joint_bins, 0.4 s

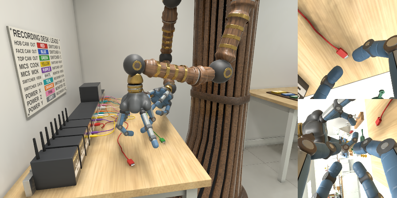R joints -58 -36 5 107 -108 -24 -18, 436 0 176, 85 50 -16, -46 56 -69, 38, tips 0 -29 179, 28 0 179, 0 29 179, -29 0 179. L joints -27 10 11 93 -2 -102 8, 592 85 113, 0 0 -100, -99 12 0, 31, tips 0 25 163, 146 0 157, 0 -25 163, -146 0 158. Torso joints 601. Base. Camera 950 662 436, -57 -78 -25, -80 60 -3

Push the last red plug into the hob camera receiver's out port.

128 127 128 128 127 127 129 50 128 128 128 128 128 128 128 128 128 128 128 128 128 128 128 129 128 128 129 40 128 128 128 128 128 128 128 128 128 128 128 128 128 161 194 134
